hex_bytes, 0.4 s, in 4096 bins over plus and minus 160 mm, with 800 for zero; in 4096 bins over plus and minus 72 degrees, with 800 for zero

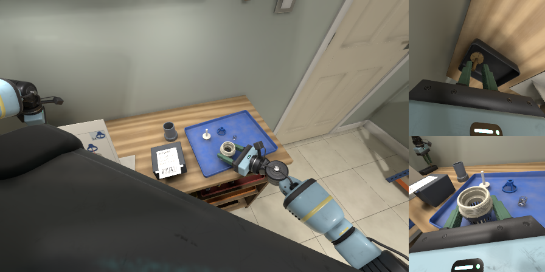R 86 537 351, -75 25 61, 63 0 78, 60. L -686 511 440, -28 96 -1, 52 15 -84, 24. Base. Head 23 52. Camera 585, 0 78 62, 100 0 0

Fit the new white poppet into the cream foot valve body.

8008008008008008008C2A8199E5B57DD827805C84800800800800800
